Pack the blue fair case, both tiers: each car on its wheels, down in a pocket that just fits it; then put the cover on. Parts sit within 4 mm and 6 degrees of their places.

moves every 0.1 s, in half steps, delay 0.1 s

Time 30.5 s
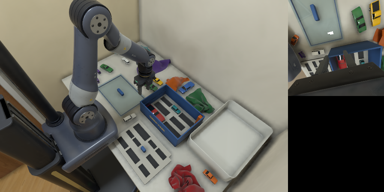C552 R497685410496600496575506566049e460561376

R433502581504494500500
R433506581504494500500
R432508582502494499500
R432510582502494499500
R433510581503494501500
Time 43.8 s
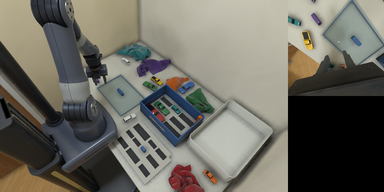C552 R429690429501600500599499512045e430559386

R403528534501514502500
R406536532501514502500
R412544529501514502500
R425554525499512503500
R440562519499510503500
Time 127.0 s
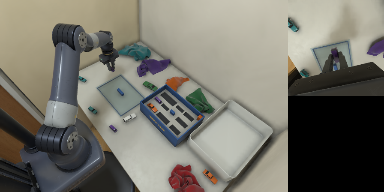C552 R451691457499600500575500566020e436585387

R587490438
R587492438499502498500
R587492438
R589494437500502500500
R589494437
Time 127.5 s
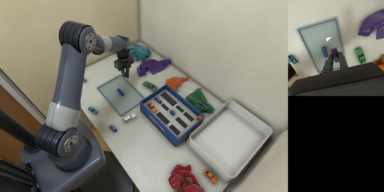C552 R473689443500600500576500565020e445580380

R587496438
R587498438499502498500
R587500438
R587500438
R587502438500502500500
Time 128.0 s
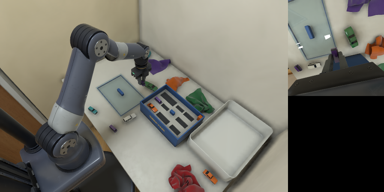C552 R498689425500600500577500564020e457579371

R589504437
R587506438
R587506438499502498500
R585510439
R586512440
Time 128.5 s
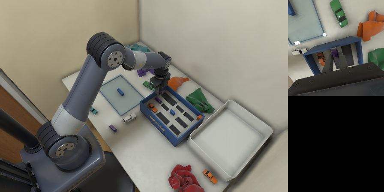C552 R525690407500600500578500563020e472584362

R585516439502502499500
R579518444
R569522451
R555526458
R536528473499502498500
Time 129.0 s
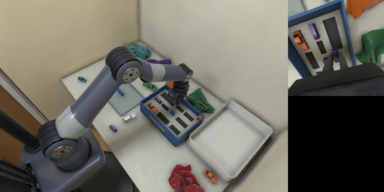C552 R545695393500600501578500562020e483592357

R518524486
R506514495
hold
hold
hold
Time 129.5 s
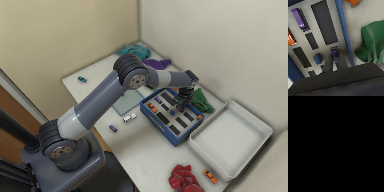C552 R551701389500600500579499561020e487596356

hold
R499498498
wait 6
R497498499
hold
hold
hold
R497500499500498500505
R497502499
R499506498
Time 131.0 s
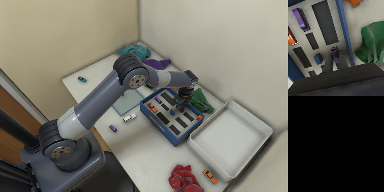C552 R550701389500600500578500562021e487596356

R499510498
R499510498
R499510498
R499506498
R499502498500500500510
